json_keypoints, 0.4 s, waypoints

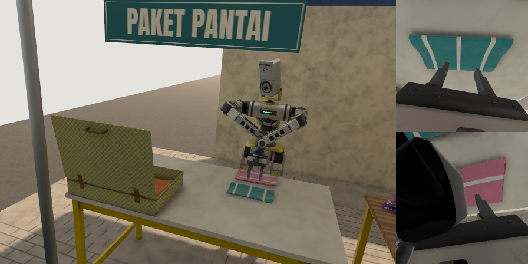R 396 -2 93, 0 0 -100, 9 -100 0, 60. L 583 5 95, 34 -2 -94, 16 99 4, 60. Base. Camera 2150 150 808, -91 -30 -28, -33 94 6
{"right": {"points": [395.9, -1.6, 213.2, 392.4, 37.8, 93.1, 399.4, -41.5, 93.3]}, "left": {"points": [541.9, 7.3, 207.6, 589.1, 43.8, 96.1, 576.1, -34.7, 93.3]}, "base": [0.0, 0.0, 0.000]}

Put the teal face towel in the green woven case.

{"right": {"points": [394.1, 1.5, 181.0, 394.0, 41.2, 61.0, 394.7, -38.4, 61.1]}, "left": {"points": [552.2, 0.6, 172.8, 596.8, 40.3, 61.4, 596.9, -39.3, 61.5]}, "base": [0.1, 0.0, 0.000]}
